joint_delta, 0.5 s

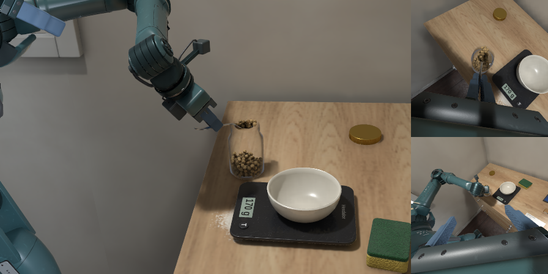R joints 98 47 -34 127 -70 89 41, 306 -90 1338, 38 67 -64, 81 -57 -12, 110. L joints 91 34 -97 111 -120 102 115, 488 183 1021, 39 40 -83, 65 -76 -6, 7. Torso joints 446. Camera 690 -794 1572, -19 84 -50, 98 18 -8

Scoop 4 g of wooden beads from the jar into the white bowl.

R504498500495502503500500 L587376284539416535701494 T497
